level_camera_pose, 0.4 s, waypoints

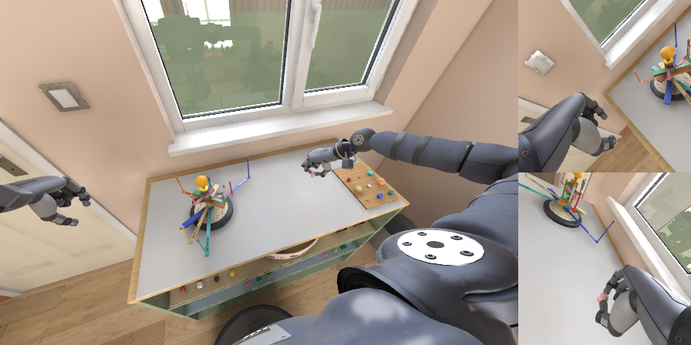R 214 500 474, -1 100 2, -88 -2 48, 5, tips 18 32 106, 18 59 108, 7 45 63, -10 42 56, -22 42 51. L -423 354 216, 0 100 2, 11 2 -99, 20, tips 15 -22 125, 15 -72 126, 6 -43 74, -10 -40 66, -21 -39 60. Base. Head -26 46. Camera 624, 0 72 70, 100 0 0
R553625369499600502412498548005t500500500i500500500m500500500r500500500l500500500 L394588304500600502511502401020t500500500i500500500m500500500r500500500l500500500 B500500500 E500500

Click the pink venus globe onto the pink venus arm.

R518615358497600501404497527000t500507496i502491496r500500501 Lt500501500 E499500
